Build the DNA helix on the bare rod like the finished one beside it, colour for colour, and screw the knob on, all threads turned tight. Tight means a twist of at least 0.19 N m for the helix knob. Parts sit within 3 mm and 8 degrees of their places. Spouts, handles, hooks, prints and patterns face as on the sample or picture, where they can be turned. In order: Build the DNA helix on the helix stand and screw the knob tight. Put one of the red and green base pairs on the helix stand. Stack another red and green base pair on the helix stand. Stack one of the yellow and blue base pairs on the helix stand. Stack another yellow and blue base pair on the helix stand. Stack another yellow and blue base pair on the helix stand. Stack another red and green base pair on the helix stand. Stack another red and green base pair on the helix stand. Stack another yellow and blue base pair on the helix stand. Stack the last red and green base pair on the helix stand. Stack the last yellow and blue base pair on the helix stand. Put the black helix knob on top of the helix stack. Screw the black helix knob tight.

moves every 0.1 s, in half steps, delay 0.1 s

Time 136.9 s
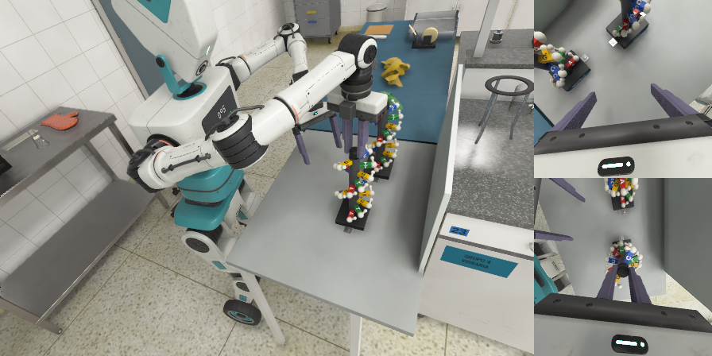C543 R533630398500600500566500425026e472577358 L517671448515595471412500452127e501596542

R500500500500606500500
R501500502500606500500
R501500502500606500500
R501500502500606500500
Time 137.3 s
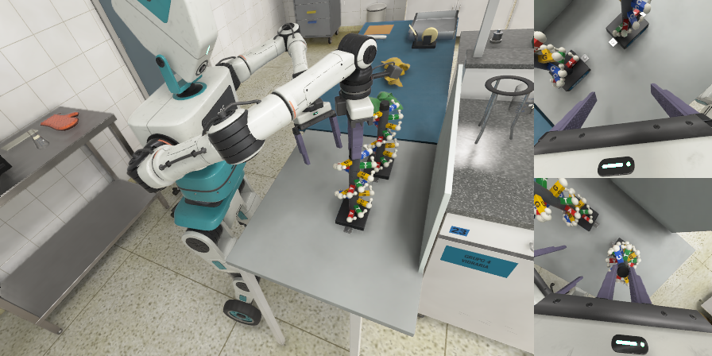C543 R533630398500600500491500400026e470574358 L517671448515595471412500452127e501596542

R500500500500606500500
R500500500500606500500
R500500500500606500500
R501500502500606500500
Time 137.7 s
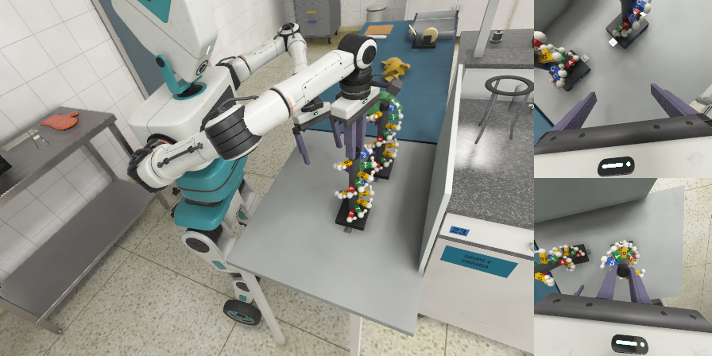C543 R533630398500600500422500438026e469572358 L517671448515595471412500452127e501596542

R501500502500606500500
R501500502500608500500e493482510
R500500500500606500500
R500500500500592500500
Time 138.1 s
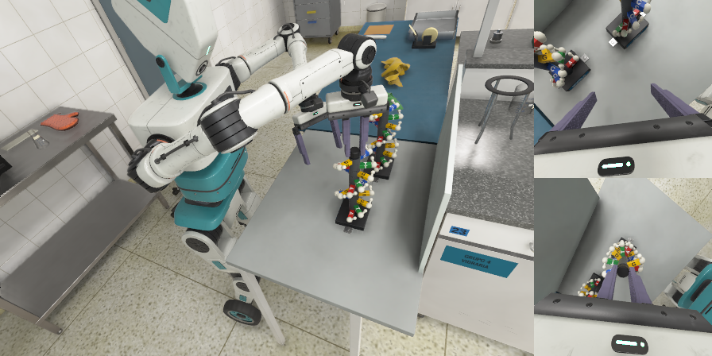C543 R533630398500600500401500514026e468569360 L517671448515595471412500452127e501596542

R500500500500572500500
R501500502500544500500
hold
hold
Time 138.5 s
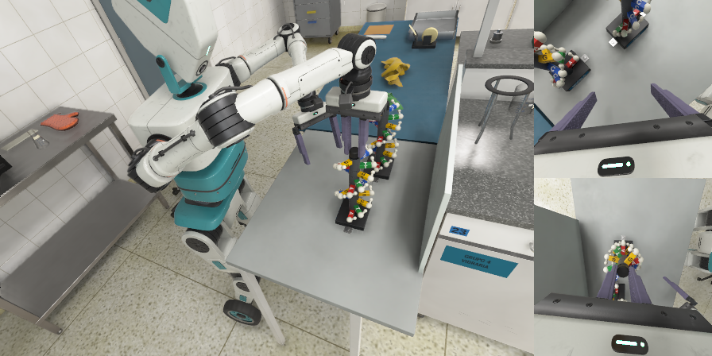C543 R533630398500600500417500556026e467567361 L517671448515595471412500452127e501596542

R500500500500500500513
hold
hold
hold
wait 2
